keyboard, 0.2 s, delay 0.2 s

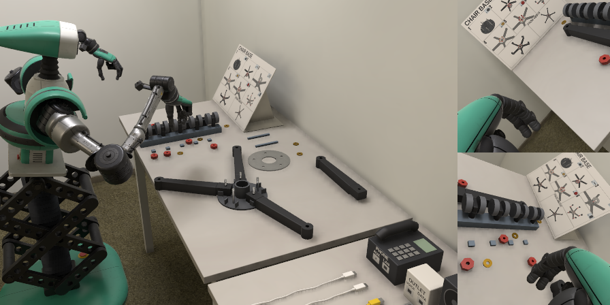R -208 766 1703, 0 100 1, 38 -1 92, 50, tips 15 14 124, 23 80 125, 6 79 125, -10 40 66, -22 39 60. L -567 773 2263, 0 100 1, -99 0 -11, 50, tips 15 -14 124, 23 -79 125, 6 -79 125, -10 -40 66, -21 -39 60. Base. Camera 954, -1 46 89, 100 3 0

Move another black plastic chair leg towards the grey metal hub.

R> a4 w47 q5
